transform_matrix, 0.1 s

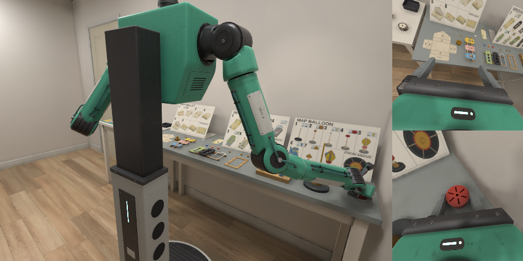R 497 -731 20, 76 -31 -57, -39 -92 -1, 54. L 330 560 302, 76 -22 -61, -17 -97 15, 110. Base. Camera -557 -529 500, 81 53 -26, 55 -83 2
right matrix: 0.524 -0.388 0.758 0.497 -0.229 -0.922 -0.313 -0.731 0.820 -0.010 -0.572 0.020; gripper: 0.054
left matrix: 0.629 -0.167 0.759 0.330 0.013 -0.974 -0.225 0.560 0.777 0.151 -0.610 0.302; gripper: 0.110
base: 0.000 0.000 0.000

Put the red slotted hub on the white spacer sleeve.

right matrix: 0.524 -0.388 0.758 0.497 -0.229 -0.922 -0.313 -0.731 0.820 -0.010 -0.572 0.030; gripper: 0.045
left matrix: 0.628 -0.167 0.760 0.330 0.013 -0.974 -0.225 0.560 0.778 0.152 -0.610 0.302
